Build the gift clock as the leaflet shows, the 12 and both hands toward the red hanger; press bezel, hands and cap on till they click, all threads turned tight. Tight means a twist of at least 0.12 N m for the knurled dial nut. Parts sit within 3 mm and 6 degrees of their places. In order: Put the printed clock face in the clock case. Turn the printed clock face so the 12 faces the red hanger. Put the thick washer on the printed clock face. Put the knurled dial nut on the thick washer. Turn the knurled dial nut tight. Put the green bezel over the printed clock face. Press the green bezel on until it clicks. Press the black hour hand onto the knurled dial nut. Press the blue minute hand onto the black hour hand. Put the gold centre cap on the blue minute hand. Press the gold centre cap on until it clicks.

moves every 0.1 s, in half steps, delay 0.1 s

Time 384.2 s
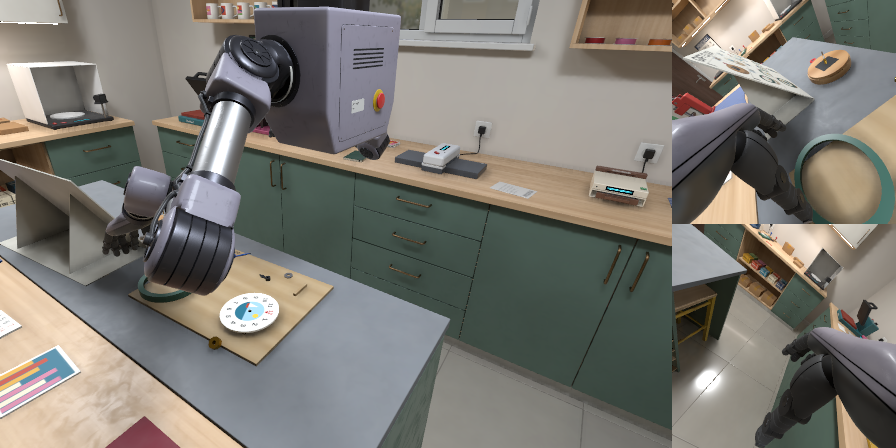C527 R451591613500600500416500555096t515488623i526605624m505606625r484606622l460602603e535585570 L391618434500600500584500445096t515512623i526395624m505394625r484394622l460398603e456564351

hold
R500494500 L500494500e500494500
R500480500e500480500 L500480500e500480500
R500464500e500464500 L500464500e496462499
R500456500e499458502 L500454500e488446493
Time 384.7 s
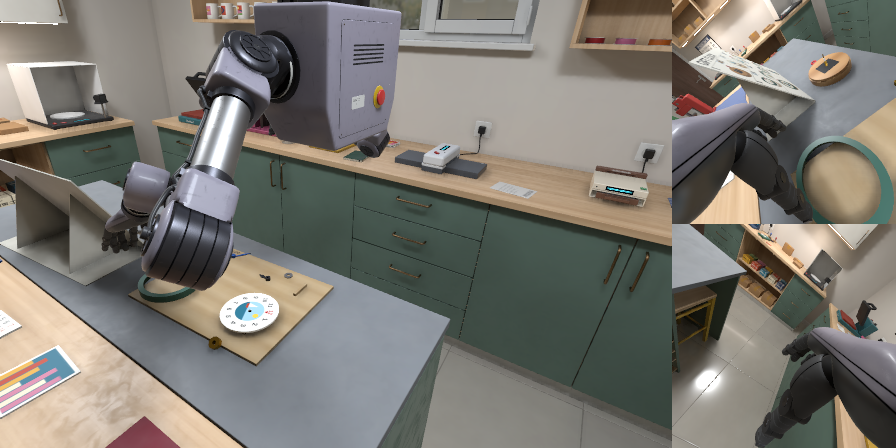C527 R451588613500600500416500555096t515488623i526605624m505606625r484606622l460602603e535583570 L392614434500600500584500445096t515512623i526395624m505394625r484394622l460398603e456562351

R500454500e499458504 L498454499e483440489
R500458500e499458502 L500460500e495454496
R500472500e502466494 L500474500e521486512
Le521502512
